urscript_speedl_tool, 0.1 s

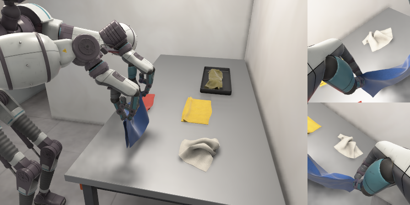R -93 414 739, 0 100 1, 98 1 -21, 0, tips 23 48 152, 26 68 154, 9 56 78. L -49 413 936, 0 100 0, -97 0 23, 0, tips 22 -48 152, 25 -68 153, 9 -56 78. Base. Camera 1435, 0 44 90, 100 0 0

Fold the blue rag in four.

speedl(in_tool([0.000, -0.004, 0.000, 0.00, 0.00, 0.00]), a=5) # right
rq_move(255) # right
set_thumb([0.000, 0.000, 0.000]) # right
set_index([0.000, 0.000, 0.000]) # right
set_middle([0.000, 0.000, 0.000]) # right
speedl(in_tool([-0.005, 0.000, -0.005, 0.00, 0.00, 0.00]), a=5) # left
rq_move(255) # left
set_thumb([0.000, 0.000, 0.000]) # left
set_index([0.000, 0.000, 0.000]) # left
set_middle([0.000, 0.000, 0.000]) # left
set_base([0.000, 0.000, 0.00])
